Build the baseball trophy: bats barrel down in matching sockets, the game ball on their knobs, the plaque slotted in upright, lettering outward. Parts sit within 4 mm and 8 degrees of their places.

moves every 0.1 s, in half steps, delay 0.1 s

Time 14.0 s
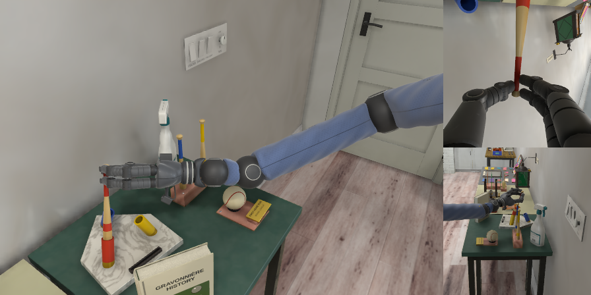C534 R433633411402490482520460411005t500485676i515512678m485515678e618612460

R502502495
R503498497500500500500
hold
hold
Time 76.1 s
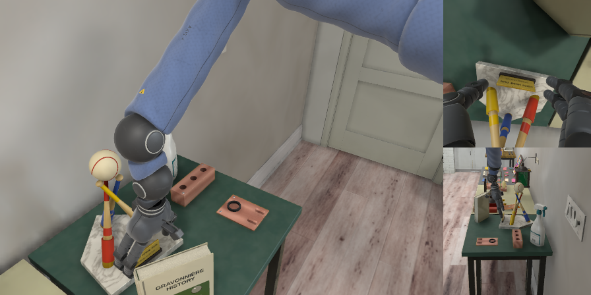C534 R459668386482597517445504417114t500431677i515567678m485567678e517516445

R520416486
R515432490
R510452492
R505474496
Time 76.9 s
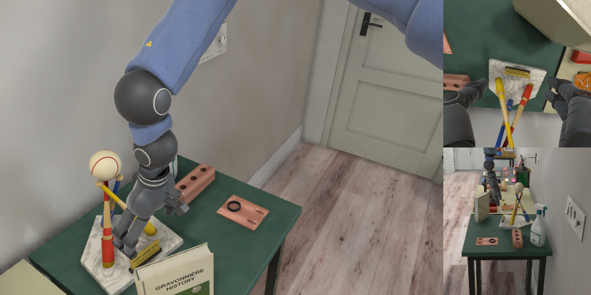C534 R462648383482597517445505417114t500431677i515567678m485567678e521499443

hold
hold
hold
hold
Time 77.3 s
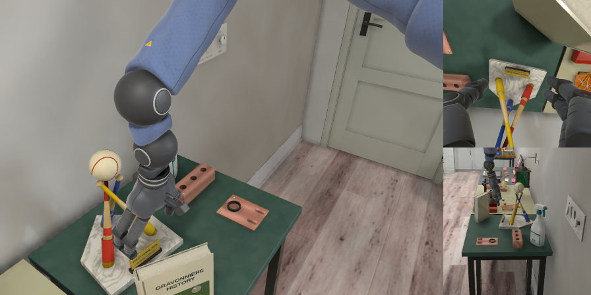C534 R462648383482597517445505417114t500431677i515567678m485567678e521499443

hold
hold
hold
hold
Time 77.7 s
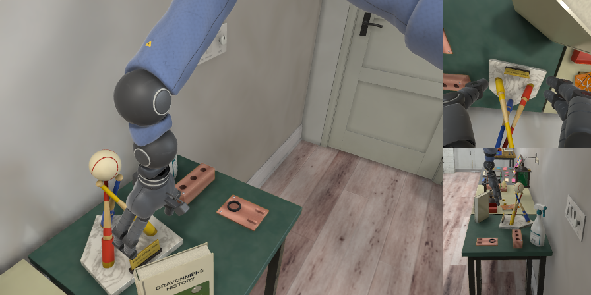C534 R462648383482597517445505417114t500431677i515567678m485567678e521499443

done
